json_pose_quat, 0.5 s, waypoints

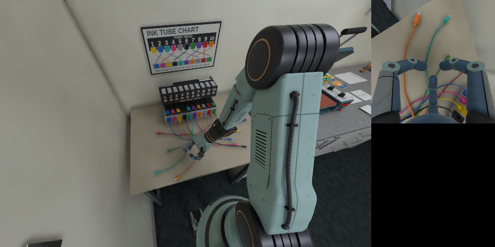R 336 104 925, 5 65 -76, 89 31 32, 29, tips 0 -22 132, 19 11 133, -20 11 133. Base. Head -14 52. Camera 43 191 1556, 60 -15 -78, -25 -97 0
{"arm": {"position": [0.336, 0.104, 0.925], "rotation": [0.164, -0.501, -0.793, -0.307], "gripper": 0.029, "thumb": [0.000, -0.022, 0.132], "index": [0.019, 0.011, 0.133], "middle": [-0.020, 0.011, 0.133]}, "base": [0.000, 0.000, 0.000], "head": [-0.251, 0.899]}

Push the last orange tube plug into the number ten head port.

{"arm": {"position": [0.270, 0.147, 0.906], "rotation": [0.219, -0.308, -0.893, -0.245], "middle": [-0.019, 0.011, 0.133]}}
